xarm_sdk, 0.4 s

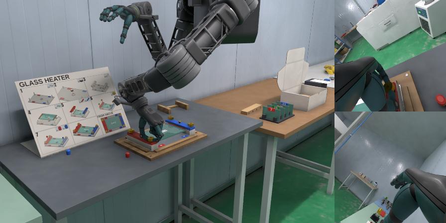R 420 41 449, 46 54 -70, 44 54 71, 96, tips 15 -12 123, 21 106 124, 4 106 125, -13 107 122. L 317 157 45, 0 1 -100, 69 -72 0, 9, tips 19 -30 106, 18 -63 108, 7 -45 63, -10 -43 56. Base. Camera 528 1296 546, -22 -92 -31, -97 23 0
right.set_servo_cartesian([419.7, 41.1, 448.9, 134.6, 0.6, 140.2])
right.set_gripper_position(850)
right.move_thumb(15.0, -12.0, 123.1)
right.move_index(21.1, 105.7, 124.2)
right.move_middle(4.0, 106.3, 125.3)
right.move_ring(-12.5, 106.7, 121.6)
left.set_servo_cartesian([317.4, 157.4, 45.0, -179.8, -0.3, 43.6])
left.set_gripper_position(78)
left.move_thumb(18.8, -30.2, 106.2)
left.move_index(17.7, -63.2, 107.5)
left.move_middle(6.6, -44.8, 62.9)
left.move_ring(-10.3, -43.2, 55.8)
base.move(0.0, 0.0, 0.0)

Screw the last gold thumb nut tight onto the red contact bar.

right.set_servo_cartesian([419.5, 41.3, 449.0, 134.6, 0.6, 140.2])
left.set_servo_cartesian([316.9, 156.9, 46.4, -179.9, -0.2, 67.3])
left.set_gripper_position(124)
left.move_thumb(18.8, -26.0, 106.7)
left.move_index(17.8, -66.8, 107.6)
left.move_middle(6.6, -44.9, 62.9)
left.move_ring(-10.4, -43.3, 55.8)
base.move(-0.2, -0.1, 0.0)
